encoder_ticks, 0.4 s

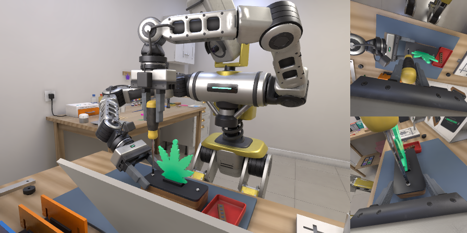R joints 74 49 -94 98 -42 42 -79, 433 -53 45, -4 87 -50, 100 5 0, 76. L joints 121 -1 -107 72 125 -86 70, 435 -60 216, -1 1 -100, -6 100 1, 29. Torso joints 295. Base. Camera 839 275 314, -82 -54 -18, -55 83 3
2886,2608,976,3158,1574,2522,1153,76,3428,2032,830,2863,3475,1072,2845,29,295,0,0,2048

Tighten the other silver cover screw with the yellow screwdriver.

2887,2608,976,3158,1574,2523,1153,66,3487,2014,745,2867,3568,1124,3401,19,295,0,0,2048
